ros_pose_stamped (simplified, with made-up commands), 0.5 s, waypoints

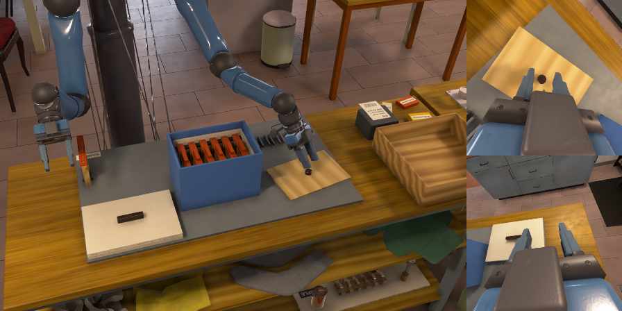R 546 -430 240, 82 -19 -54, -22 -98 0, 58. L 775 329 77, 53 19 -83, 34 -94 0, 40. Base. Camera 1709 -607 1200, -63 42 -65, 54 84 2
right_pose: {position: {x: 0.5462, y: -0.4303, z: 0.2399}, orientation: {x: 0.873, y: -0.097, z: 0.474, w: 0.055}}
right_gripper: {position: 0.0577}
left_pose: {position: {x: 0.7748, y: 0.3291, z: 0.0768}, orientation: {x: -0.941, y: -0.165, z: -0.291, w: 0.052}}
left_gripper: {position: 0.0396}
base: {forward: 0.0000, left: 0.0000, turn_left: 0.000}

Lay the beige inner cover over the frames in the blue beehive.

right_pose: {position: {x: 0.5463, y: -0.4302, z: 0.2398}, orientation: {x: 0.873, y: -0.097, z: 0.474, w: 0.055}}
left_pose: {position: {x: 0.7734, y: 0.3305, z: 0.0380}, orientation: {x: -0.941, y: -0.169, z: -0.290, w: 0.051}}
left_gripper: {position: 0.0000}
base: {forward: -0.0002, left: -0.0001, turn_left: 0.000}
